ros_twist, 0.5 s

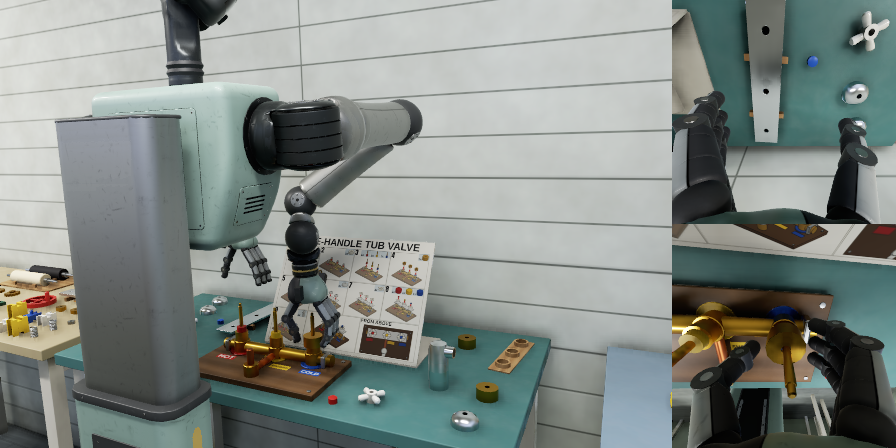R 312 -85 81, 0 -6 -100, 14 -99 6, 56, tips 0 -38 145, 23 35 146, 0 37 146, -23 36 146. L 537 269 136, 1 0 -100, 8 100 0, 126, tips 0 76 145, 23 -73 146, 0 -74 147, -23 -75 147. Base. Camera -732 -697 545, 88 45 -17, 45 -89 -4

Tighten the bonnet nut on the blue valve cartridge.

right_twist: {linear: {x: -0.003, y: -0.007, z: 0.000}, angular: {x: 0.00, y: 0.01, z: 2.06}}
right_gripper: {position: 0.039}
right_thumb: {thumb_x: 0.000, thumb_y: 0.016, thumb_z: 0.000}
right_index: {index_x: 0.000, index_y: -0.012, index_z: 0.000}
right_middle: {middle_x: 0.000, middle_y: -0.011, middle_z: 0.000}
right_ring: {ring_x: 0.000, ring_y: -0.011, ring_z: 0.000}
left_twist: {linear: {x: 0.000, y: 0.000, z: 0.000}, angular: {x: 0.00, y: 0.00, z: 0.00}}
left_gripper: {position: 0.126}
left_thumb: {thumb_x: 0.000, thumb_y: 0.000, thumb_z: 0.000}
left_index: {index_x: 0.000, index_y: 0.000, index_z: 0.000}
left_middle: {middle_x: 0.000, middle_y: 0.000, middle_z: 0.000}
left_ring: {ring_x: 0.000, ring_y: 0.000, ring_z: 0.000}
cmd_vel: {linear: {x: 0.000, y: 0.000}, angular: {z: 0.000}}
